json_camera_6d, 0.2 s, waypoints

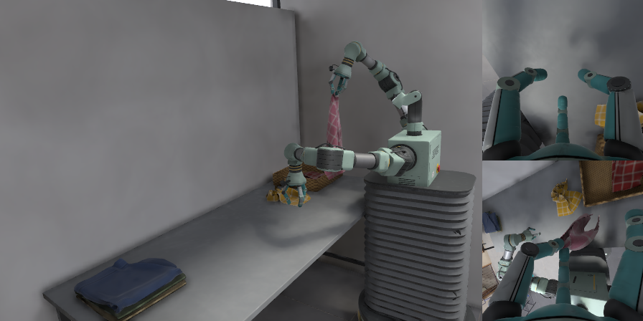R 501 -367 1878, -37 91 21, 92 33 19, 62, tips 0 -6 145, 86 50 138, -9 8 145. L 263 194 1645, 8 97 23, -95 1 32, 56, tips 0 36 147, 31 -18 146, -31 -18 147. Base. Camera 1492, -8 -97 -24
{"right": {"position": [0.501, -0.367, 1.878], "rotation": [-0.105, -0.264, 0.959, 0.923, 0.332, 0.193], "gripper": 0.062, "thumb": [0.000, -0.006, 0.145], "index": [0.086, 0.050, 0.138], "middle": [-0.009, 0.008, 0.145]}, "left": {"position": [0.263, 0.194, 1.645], "rotation": [-0.307, 0.247, -0.919, -0.948, 0.006, 0.319], "gripper": 0.056, "thumb": [0.000, 0.036, 0.147], "index": [0.031, -0.018, 0.146], "middle": [-0.031, -0.018, 0.147]}, "base": [0.000, 0.000, 0.000]}

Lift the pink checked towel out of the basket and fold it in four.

{"right": {"position": [0.501, -0.367, 1.878], "rotation": [-0.105, -0.264, 0.959, 0.923, 0.333, 0.193], "gripper": 0.047, "thumb": [0.000, 0.003, 0.141], "index": [0.085, 0.050, 0.138], "middle": [0.002, -0.001, 0.139]}, "left": {"position": [0.263, 0.194, 1.645], "rotation": [-0.307, 0.246, -0.919, -0.948, 0.006, 0.318], "gripper": 0.056, "thumb": [0.000, 0.036, 0.147], "index": [0.031, -0.018, 0.146], "middle": [-0.031, -0.018, 0.147]}, "base": [-0.004, 0.021, -0.001]}
